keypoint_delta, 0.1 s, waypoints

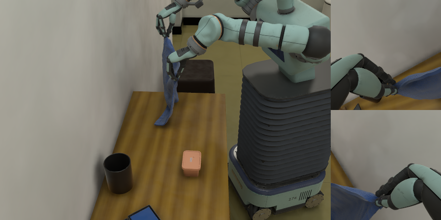R -25 554 1199, -10 99 -13, -96 -13 -23, 0, tips 11 31 106, 19 41 105, 3 42 106. L 5 599 976, -12 99 5, 98 11 18, 0, tips 14 -32 106, 19 -44 106, 4 -39 105. Camera 838, -3 60 80, 100 4 0

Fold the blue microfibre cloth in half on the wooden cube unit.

R507495492504500502494499503t504526489i497484492m501491495 L488481482501500505500500510t501475488i497518492m500506497
